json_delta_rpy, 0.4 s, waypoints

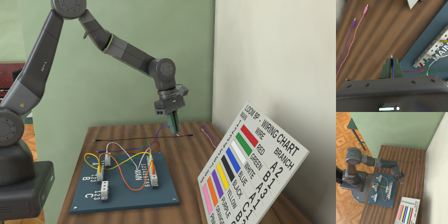R 620 57 131, 19 -4 -98, -78 -62 -12, 7. Base. Camera 428 -1018 479, 15 96 -25, 99 -16 -1

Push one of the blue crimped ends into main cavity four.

{"arm": {"position": {"x": -55.2, "y": -56.3, "z": 2.6}, "rotation": {"roll": 22.5, "pitch": 15.3, "yaw": -13.4}, "grip": 0.00}, "base": {"forward": -0.1, "left": 0.2, "turn_left": 0.0}}
